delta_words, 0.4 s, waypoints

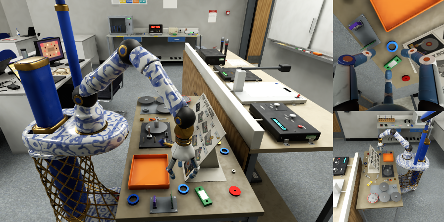R 62 591 587, -1 100 0, 83 1 56, 66, tips 0 -41 147, 35 20 147, -36 21 147. Base. Camera 1512, 0 47 88, 100 0 0

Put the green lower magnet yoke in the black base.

R right 82 down 35 near 33 cw 9 tipright 1 close 1t500500500i500500500m500500500
